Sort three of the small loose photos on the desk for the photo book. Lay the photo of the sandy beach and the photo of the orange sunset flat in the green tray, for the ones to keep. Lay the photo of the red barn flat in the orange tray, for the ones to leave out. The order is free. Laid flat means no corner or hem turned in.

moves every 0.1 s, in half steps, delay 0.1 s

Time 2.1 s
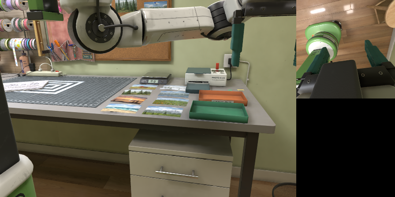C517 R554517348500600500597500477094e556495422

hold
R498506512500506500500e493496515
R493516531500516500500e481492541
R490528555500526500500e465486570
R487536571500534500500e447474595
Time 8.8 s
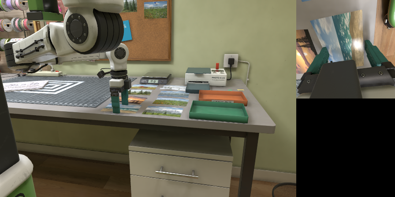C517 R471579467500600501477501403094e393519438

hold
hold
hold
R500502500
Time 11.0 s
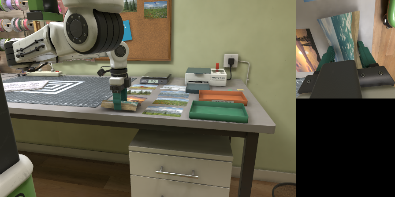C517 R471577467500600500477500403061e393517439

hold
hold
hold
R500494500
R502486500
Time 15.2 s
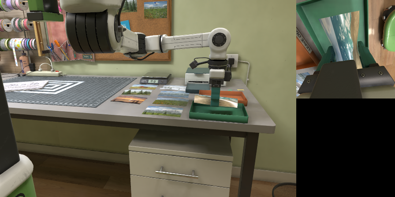C517 R564569445500600500470500405061e488515478

R507534497e503514497
R500526498e500506498
R500518500
R500510500500500500525
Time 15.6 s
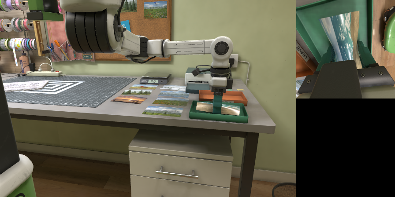C517 R565575445500600500470500405061e489517477

hold
hold
R500500500
hold
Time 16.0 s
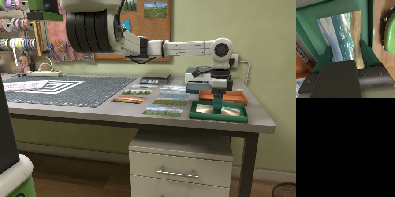C517 R565576445500600500470500405081e489518477

hold
hold
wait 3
R500486500
R498470502500500500508
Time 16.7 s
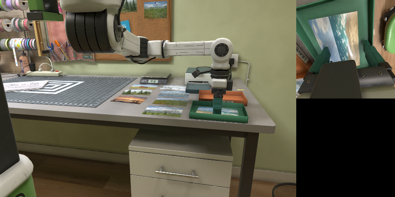C517 R565576445500600500470500405086e489517477

R489454506
R477446513
R451450528
R427462544500502500500e419480514
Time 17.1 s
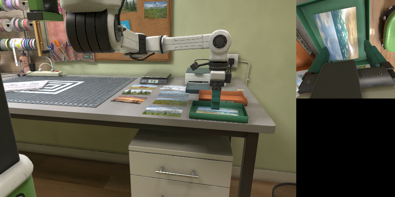C517 R562566447500600500470500405094e484513479

R411480553e397486511
R408494556500502500500e393490504
R404500557
R404500557500502502500
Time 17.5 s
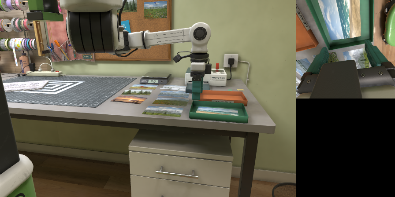C517 R543563458501600500469500405094e461511480

R404500557500502502500
R404500557500504500500
R404498557e396492470
R404498557e405490466
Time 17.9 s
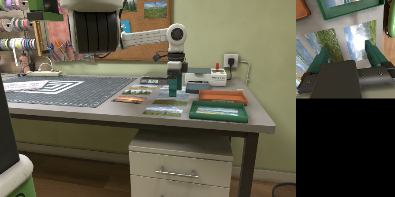C517 R523563470501600500467500406094e438511475

R404500557e410494461
R404500557500502502500e415494459
R404500557e421494457
R406504558502502500500e426500454
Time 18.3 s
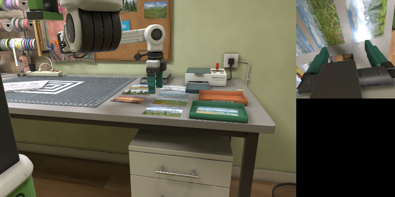C517 R503563482500600500466500406094e420510467

R408516556502502500500e434504453
R413530553e448512458
R427536544e458514465
R444540533e473516474
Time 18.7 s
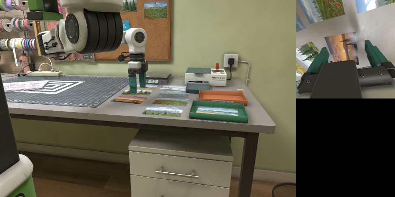C517 R484567494500600500465500406094e408512458

R461534522
R474524517
R486514507
hold
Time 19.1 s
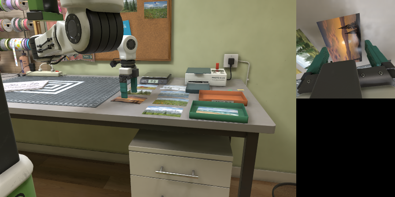C517 R476573498500600500465500406094e406514455

R500500500
hold
hold
R500508500
R498518500
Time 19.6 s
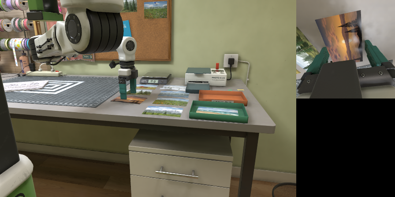C517 R476574498500600501465500406094e406515455

R498520500
R498516500
R498514500
R500514500
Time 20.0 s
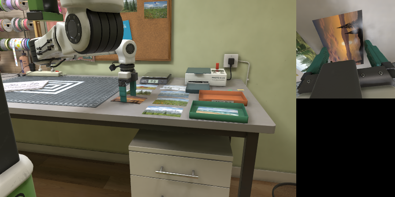C517 R476578498500600501465500406094e406517454

R500508500
hold
hold
R500504498498500500487
hold
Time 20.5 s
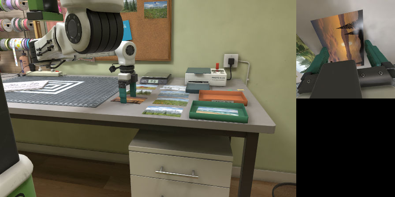C517 R476579499500600501465501406094e406517454

hold
hold
hold
hold
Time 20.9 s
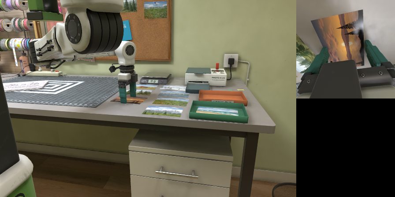C517 R476579498501600501465501406085e406517454

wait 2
R500502498
R500496498
R498494498498500502490
hold
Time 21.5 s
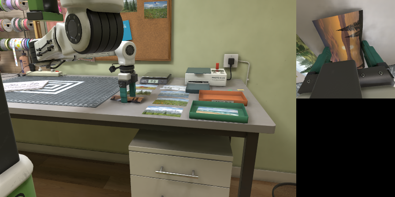C517 R476578498501600501465501406082e406517454

hold
R500500500500500500500
hold
hold
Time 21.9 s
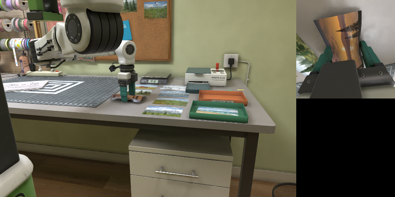C517 R476578498500600500465500406072e406517454

R500498500
R500494500
R500494500500500500490
R500496498
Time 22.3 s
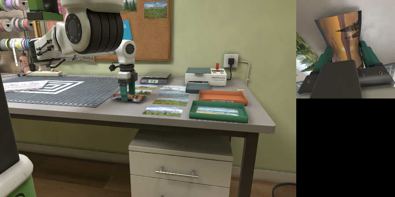C517 R476577498500600501465501406072e406517454

hold
hold
hold
R500500500500500500497
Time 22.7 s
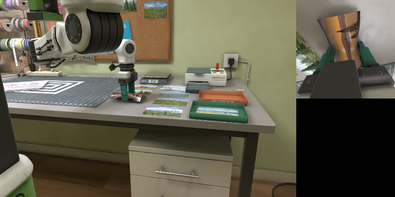C517 R476577498500600501465501406063e406516454

hold
hold
R500496500
R500490500
R500478500
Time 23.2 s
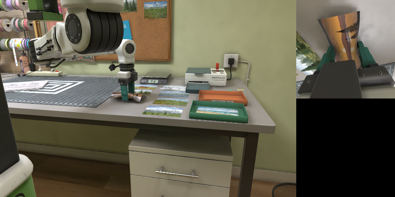C517 R476576498500600501465501406061e406516454

R502464500
R502456500e499470506
R500458498
R498468500
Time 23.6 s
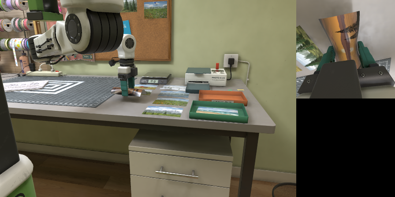C517 R476569498500600501465501406060e405511455

R500484500
hold
hold
R517498487
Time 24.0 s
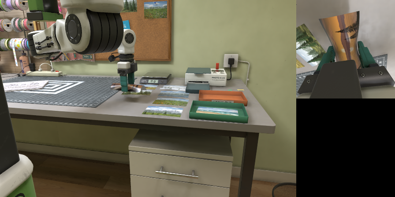C517 R476566498500600501465501406060e405510455

R538494475
R557490463
R569488455
R578488449500498500500e544494536
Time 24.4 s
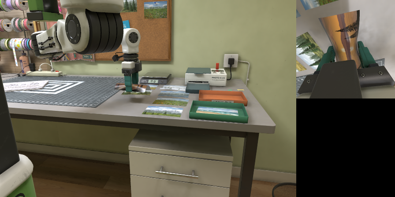C517 R484565493500600501465501406060e410511459

R585490446e556490543
R585492444498498500500
R588494443498498500500
R588494443500498500500
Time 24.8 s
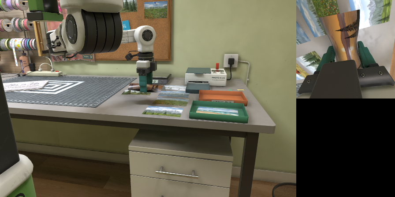C517 R502563481500600500467500406060e423510468

R588496443500498500500
R585498444e584500536
R585500444500498500500e589498533
R586502442500498500500e596502529
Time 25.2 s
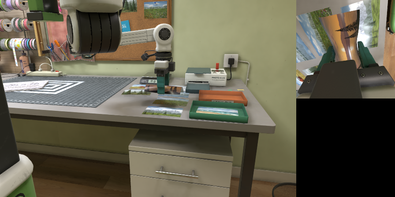C517 R520562470500600500468500405060e441510476

R588504443e601506523
R587504445498498498500e599508517
R585506446e598508510
R576506451500498500500e593506505
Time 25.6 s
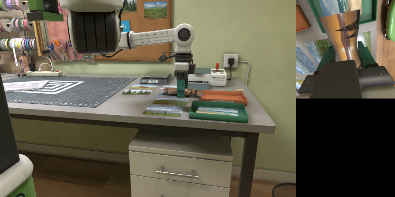C517 R539563458500600500469500405060e462511480

R564506456e582506501
R550506468e557502500
R536504477
R519502488
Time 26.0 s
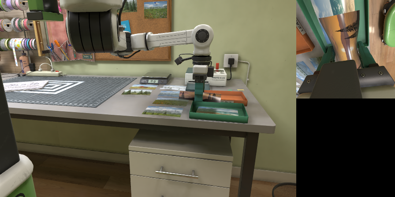C517 R551565450499600500470500405060e476512480

hold
hold
hold
R515500495
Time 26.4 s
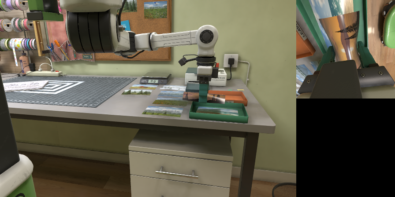C517 R553565449500600500470500405060e477512480

R533504489
R546508485
R548512484
R542520486
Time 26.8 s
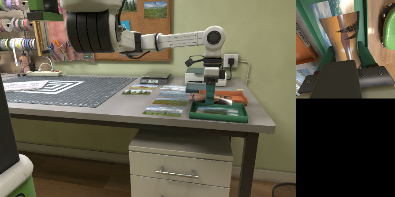C517 R561566446500600500470500405060e486513479

R529532490
R515534495
R505530497
R500522500
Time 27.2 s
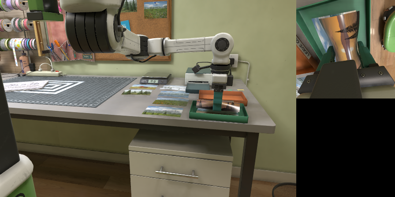C517 R565573445500600500470500405060e489517477

R500516500500500500526
hold
hold
hold
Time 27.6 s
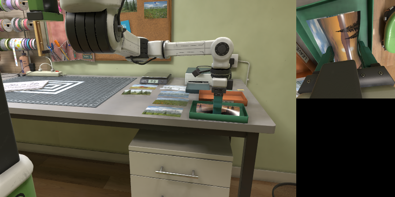C517 R565575445500600500470500405074e489518477

hold
hold
hold
hold
R500486500e499484504
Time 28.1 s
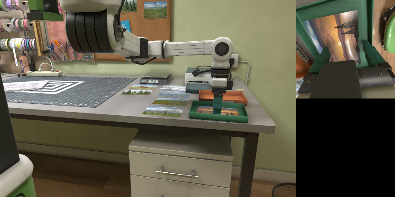C517 R565575445500600500470500405086e489518477

R497472503500500500508
R494456511
R485448523
R469452549
